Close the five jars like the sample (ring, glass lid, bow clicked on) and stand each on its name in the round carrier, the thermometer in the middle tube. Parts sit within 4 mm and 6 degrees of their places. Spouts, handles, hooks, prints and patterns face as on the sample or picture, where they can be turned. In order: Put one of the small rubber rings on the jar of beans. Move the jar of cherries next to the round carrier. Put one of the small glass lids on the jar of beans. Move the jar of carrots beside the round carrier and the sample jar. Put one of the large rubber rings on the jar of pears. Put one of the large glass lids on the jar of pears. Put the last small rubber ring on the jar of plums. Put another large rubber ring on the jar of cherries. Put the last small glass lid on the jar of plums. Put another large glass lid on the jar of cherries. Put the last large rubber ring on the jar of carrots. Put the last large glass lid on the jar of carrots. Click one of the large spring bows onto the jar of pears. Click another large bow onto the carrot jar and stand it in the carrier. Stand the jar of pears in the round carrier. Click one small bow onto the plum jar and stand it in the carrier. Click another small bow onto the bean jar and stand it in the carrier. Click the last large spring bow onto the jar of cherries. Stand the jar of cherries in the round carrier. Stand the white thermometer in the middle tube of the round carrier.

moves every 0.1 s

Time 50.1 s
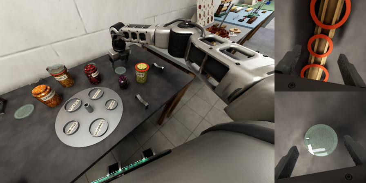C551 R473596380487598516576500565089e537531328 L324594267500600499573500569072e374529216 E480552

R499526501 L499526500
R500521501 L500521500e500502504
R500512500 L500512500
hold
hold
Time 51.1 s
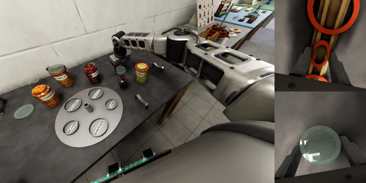C551 R473603380486598516576500565076e536536327 L324601267500600499572500569034e374530219 E480552

hold
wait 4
R502488498
R506474496500501500500
R514462492500502500500
R520456487499503500500
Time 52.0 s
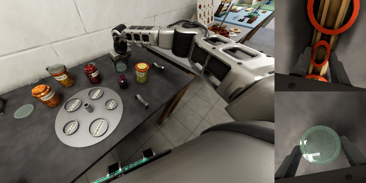C551 R476593378486598517577500563076e543530329 L324601267500600499572500569034e374530218 E480552

R525454485499503500500e535469503
R527456484500504500500e536471500
R532463480500505499500
R537471477499505499500
R542483475499505500500
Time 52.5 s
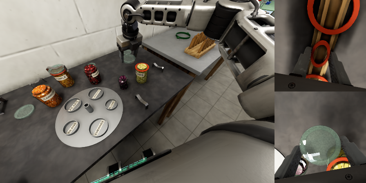C551 R492573368488598518582500557076e564517328 L324601267500600499572500569034e374530219 E480552

R543492474499506500500
R537498478499505499500
R526500484499504499500
R513501492
R504500497
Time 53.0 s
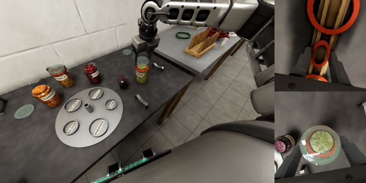C551 R508571359490598518586500551076e581517323 L324601267500600499572500569034e374530219 E480552

R501500500500500500500
hold
R500501500
R500508500
R501516500
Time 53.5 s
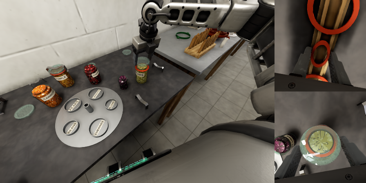C551 R508572359490598518586500551076e581517323 L324601267500600499572500569034e374530219 E480552

R501517500
R500513500500499501513
R500507500
hold
R500500500
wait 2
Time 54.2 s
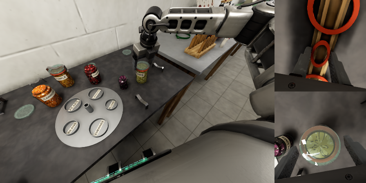C551 R508578359489598518586501551089e582520323 L324601267500600499572500569034e374530219 E480552

R503490499 L506488503
R508481499499500499500 L515477507500501500500
R522480497497500498500 L529474513500502500500
R535484494495501497500 L540477519500503500490
R543489492493500496500 L546479523500503500500
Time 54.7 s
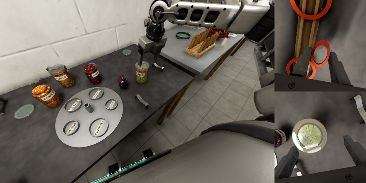C551 R517570357491599514586500551089e588517320 L335592273500600499574501567028e374527213 E480552

R545494492493500495500e526498484 L548481523500503500500
R545496493493500495500e525498483 L548483523500504500500
R543497493493500496500 L548483523500504499495
R534498494494500497500 L548482523500504499500
R523498496496500498500 L548482524500504499500
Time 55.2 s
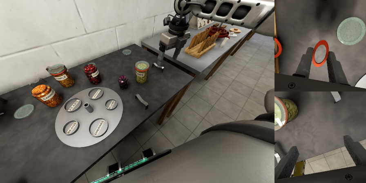C551 R538568354498600502586501551089e600517312 L358582284499600500578501563028e374525214 E480552

R511499498 L548483524500504499500
R504500500 L548483523500504500500
R500500500500500499500 L548485523500504500500e502491524
R500500500 L549488524500504499500e504489529
L550493525500504499500
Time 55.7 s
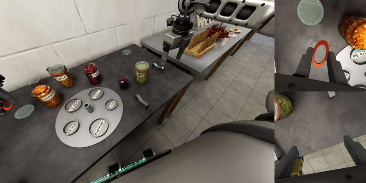C551 R543567353500600500586500551089e601518311 L385574297499600500583501557028e375521227 E480552

L550497524500504500500
L551499524500504500500
L551500524500504499500
L550502525500504499500
L550504525500503500500
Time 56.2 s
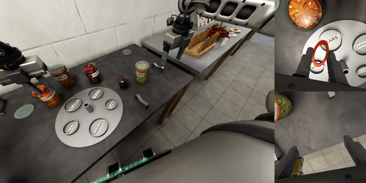C551 R543567353500600500586500551089e601518311 L412572310500600499587501550028e381519248 E480552

L550505524501503500500e523496540
L550505524501504500500
L550505524500504500500
L550506525500504499500
L550505525501504499500
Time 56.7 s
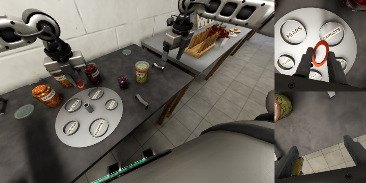C551 R543567353500600500586500551089e601518311 L442575325500600499590501544028e397519269 E480552

L550505524501504500500
L550505524501504500500
L550506524500504500500
L550506524500504500500
L548505523501504500500
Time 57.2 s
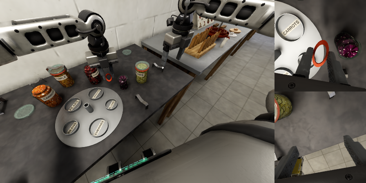C551 R543567353500600500586500551089e601518311 L470578338500600499593501537028e421521285 E480552

L539504519501503499500
L527503514501502499500
L513501507
L504500502500501500500
hold
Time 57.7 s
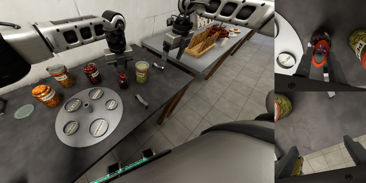C551 R543567353500600500586500551089e601518311 L482580344500600500594500533028e435522290 E480552

L500500500500500500500
L500501500
L499505501
L499510502
L500511502
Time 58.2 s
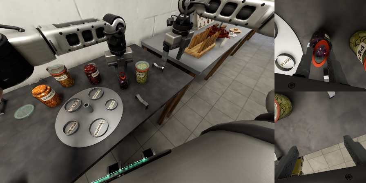C551 R543567353500600500586500551089e601518311 L482582344500600500594500533028e435524290 E480552

L501509501500500500540
L500505500500500500540
L499502500500500500540
hold
L500500500
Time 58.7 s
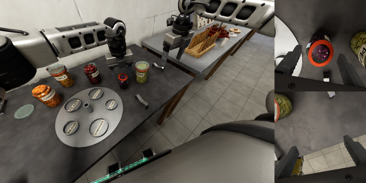C551 R543567353500600500586500551089e601518311 L482584344500600500594500533070e435525290 E480552

hold
hold
hold
hold
L500497500
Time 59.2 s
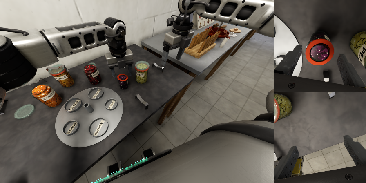C551 R543567353500600500586500551089e601518311 L482584344500600500594500533070e435525290 E480552

L500494500
L500493500
L500494500
hold
hold
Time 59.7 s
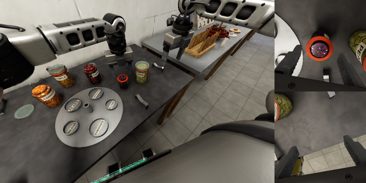C551 R543567353500600500586500551089e601518311 L482582344500600500594500533070e435524290 E480552

hold
L500492500
L500484500
L500475500
L500472500
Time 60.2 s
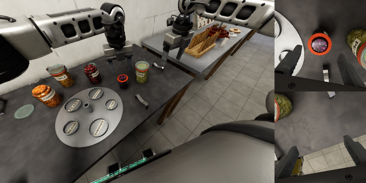C551 R543567353500600500586500551089e601518311 L482574345500600500594500533070e435520290 E480552

L500476500
L500483500
L500491500
hold
hold
hold
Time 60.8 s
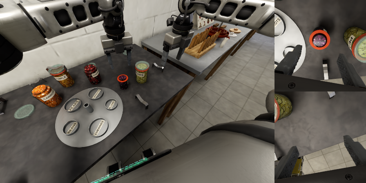C551 R543567353500600500586500551089e601518311 L482567344500600500594500533070e436516289 E480552

B500500505
B500500517
B500500534
R498500501 L498500500 B500500550
B500500560
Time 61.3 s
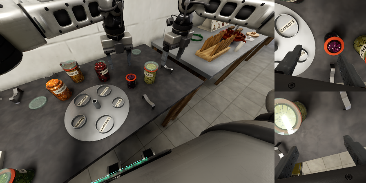C551 R543567353500600500586500551089e601518311 L482567344500600500594500533070e436516289 E480552

B500500565
R500500500 B500500563
B500500556
L500500500 B500500543
B500500527
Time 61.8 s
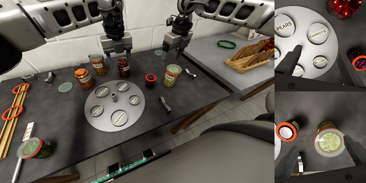C551 R543567353500600500586500551089e602518310 L482567344500600500594500533070e437516290 E480552

L501500500 B502500510
R502500499 L502500500 B513500500
B528500498
B541500500
L498502502500500500500 B544500501
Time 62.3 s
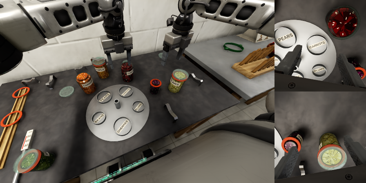C551 R543567353500600500586500551089e602518308 L482567344500600500594500533070e437516287 E480552

B536500500
B520500500
hold
hold
hold
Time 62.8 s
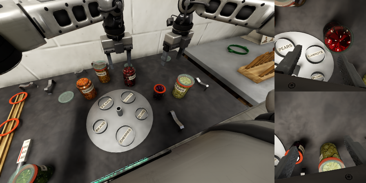C551 R543567353500600500586500551089e601518311 L482567344500600500594500533070e436516290 E480552

hold
hold
hold
R490505507501501501484 L488500498501500500520
R478510516502502501500 L473500496
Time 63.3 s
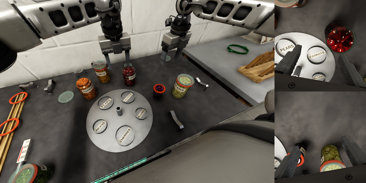C551 R540569355499600501586500550072e600518312 L479567344500600501594500533087e433516289 E480552

R465515523503503501500 L459501494501499501500
R459518528504503502500 L451501492502499501500
R457519530504503502500 L447500491502499501500
R456519531504504502500 L446500491502499501500
R455519531505504502500 L447501491502499501500
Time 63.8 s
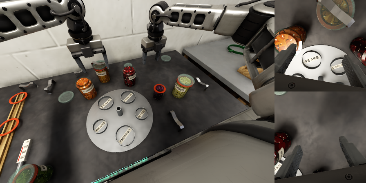C551 R520577369497600507589500546073e581520323 L455568340498600504594500535090e412516280 E480552

R456519531505503503500 L447501492502499501500
R456519531505503503500 L447503492502498501500
R456519531505504502500 L447505491
R456519531505504502500 L448507491501499501500
R458518531505503502500 L448508491502499501500
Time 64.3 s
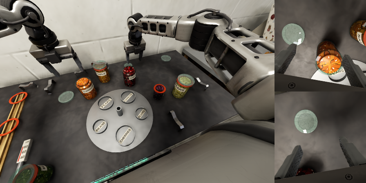C551 R496588385494599515592500539073e554527329 L426570335497600508593500537090e394518267 E480552

R466514525504503502500 L448510492502499501500
R475510518503502501500 L448512492502499501500
R487505510 L449513492502499501500
L449514492502499501500
L449514491502499501500
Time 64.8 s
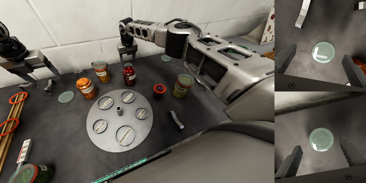C551 R485593393493598519593500537073e535531327 L395577330495599512592500539090e384522254 E480552

L449514491502499501500
L449514492502499501500e492504483
L449515492502499502500
L449514492503498502500
L449515492
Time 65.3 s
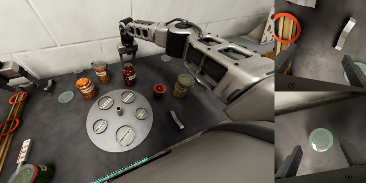C551 R485593393493598519593500537073e535531327 L367585325493598516591500541090e380526246 E480552

L449514492502499501500
L452513493502499501500
L461511493502499501500
L473508496
L486504498501500501500
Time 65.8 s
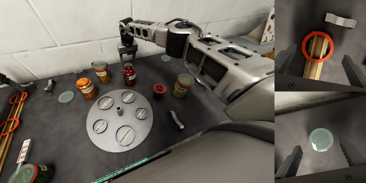C551 R485593393493598519593500537073e535531327 L346591322492598519591500542090e380530246 E480552

hold
hold
hold
R500512501 L500511500
R500523501501501500500 L500523500
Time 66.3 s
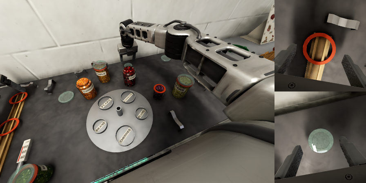C551 R485596393492598519593500537073e534532327 L346594322491598519591500542090e380531246 E480552

R499527501 L500527500
R499521501 L499521500
R500512500 L500512500
hold
hold
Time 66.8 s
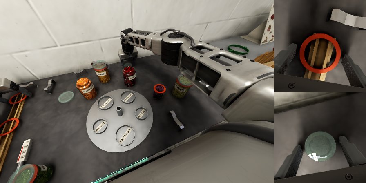C551 R485603394493598520593500536073e532537326 L346602322491598519591500542090e381535247 E480552

hold
R500500500500500500476 L499500500500500500460
L500500500500500500460
L500500501500500500460
L500500500500500500475
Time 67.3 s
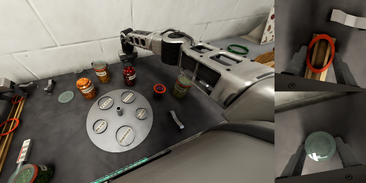C551 R485603394493598520593500536057e532537326 L346602322491598519591500542036e381535248 E480552

hold
L500500500
hold
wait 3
R503488496500501500500
R506475491500503500500
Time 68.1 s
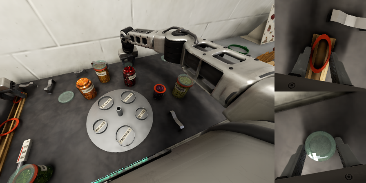C551 R486600392493598520594499535057e534536326 L346602322491598519591500542036e381535248 E480552

R511467484500505500500
R515464476499507500500e542471506 Le500500500
R519462471499509500500
R521462468499511500500
R522464466499511500500
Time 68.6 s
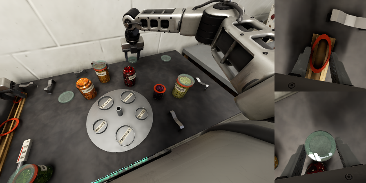C551 R495580378496598521598500520057e556521329 L346602322491598519591500542036e381535248 E480552

R523467464499511500500
R526476460499513500500
R528486456499514500500
R530495455499515500500
R530500454499515500500
